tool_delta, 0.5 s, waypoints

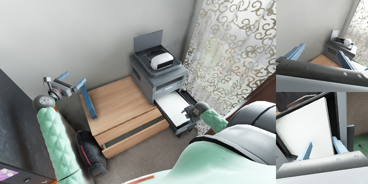R 348 906 506, -15 95 29, 44 32 -84, 68. L -355 556 563, 41 7 91, 91 2 -42, 110. Camera 961, 0 77 63, 100 0 0

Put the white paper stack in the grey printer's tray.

R500502480500500500503 L500500500500500500500
